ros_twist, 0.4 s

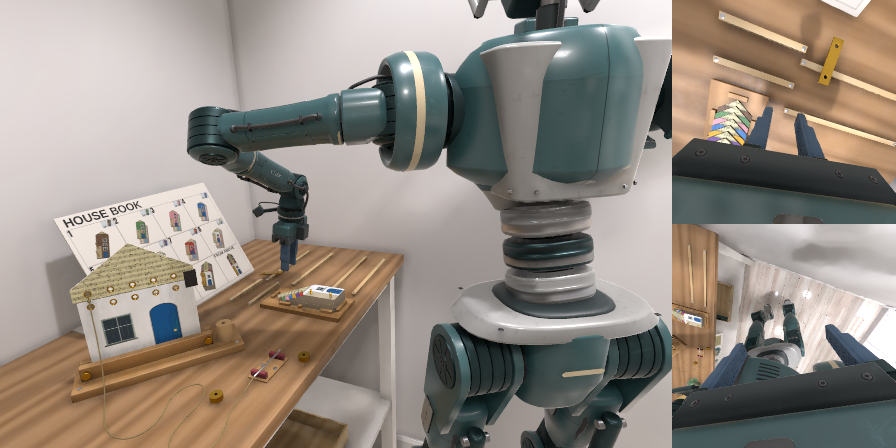R 251 -131 478, 0 0 -100, 0 -100 0, 110. L 378 441 70, 7 13 -99, 91 -41 1, 32. Base. Camera -575 378 438, 96 -7 -27, -9 -99 -5

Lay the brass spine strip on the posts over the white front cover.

right_twist: {linear: {x: 0.000, y: 0.000, z: 0.000}, angular: {x: 0.00, y: 0.00, z: 0.00}}
right_gripper: {position: 0.110}
left_twist: {linear: {x: 0.175, y: 0.108, z: -0.018}, angular: {x: -0.12, y: 0.07, z: 0.13}}
left_gripper: {position: 0.032}
cmd_vel: {linear: {x: 0.000, y: 0.000}, angular: {z: 0.000}}
